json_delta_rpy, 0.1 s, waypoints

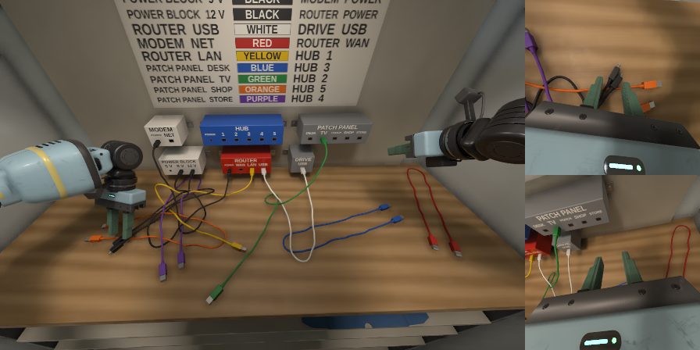R 588 -351 222, 76 8 -64, 10 -100 -1, 34. L 472 383 36, -52 13 -84, 24 97 0, 34. Base. Head 0 40. Camera 186 0 480, 76 0 -64, 0 -100 0

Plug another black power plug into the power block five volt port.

{"right": {"position": {"x": -0.3, "y": -0.1, "z": 0.1}, "rotation": {"roll": -0.1, "pitch": 0.1, "yaw": 0.1}}, "left": {"position": {"x": -2.9, "y": 1.4, "z": -0.3}, "rotation": {"roll": 0.0, "pitch": -0.2, "yaw": 0.3}}, "base": {"forward": -0.2, "left": 0.0, "turn_left": 0.0}, "head": {"pan": 0.0, "tilt": -0.5}}
